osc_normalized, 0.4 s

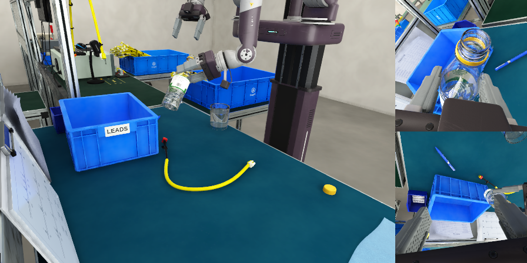R 413 -155 350, 46 21 -86, -43 90 -1, 94. L 528 20 231, 70 -61 -37, -64 -30 -71, 58. Camera 1021 817 425, -53 -75 -40, -83 56 3

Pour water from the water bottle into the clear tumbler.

[0.000, 0.000, 0.000, 0.000, 0.000, 0.000, -1.00, 0.288, -0.080, 0.243, -0.196, 0.282, 0.274, 0.05]
